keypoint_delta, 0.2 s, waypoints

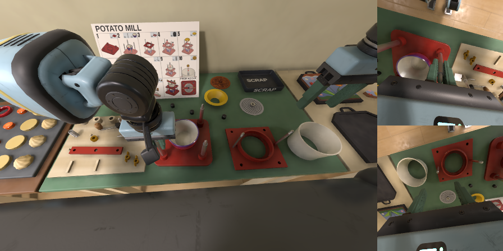R 320 227 220, 1 100 0, -100 1 -7, 69. L -87 335 155, 0 100 0, -100 0 -6, 13. Base. Head -4 56. Camera 451, 0 83 55, 100 0 0

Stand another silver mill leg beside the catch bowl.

R500500499498500501498499501 L499505501515499501489499499 B500500500 E500499
